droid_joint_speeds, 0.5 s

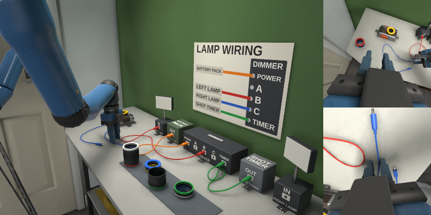R joints -29 20 76 -2 -97 112, 498 9 30, 1 -4 -100, -99 -12 0, 20. L joints 29 0 137 28 -98 -26, 483 317 276, 70 -14 -70, -20 -98 0, 30. Torso joints 721. Base. Camera -127 -714 448, 77 57 -29, 59 -81 -2

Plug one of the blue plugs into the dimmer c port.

[0.18, -0.08, 0.26, -0.21, -0.24, -0.17, 0.70, 0.00, 0.00, 0.00, 0.00, 0.00, 0.00, 0.68, 0.000, 0.000, 0.000, 0.000]
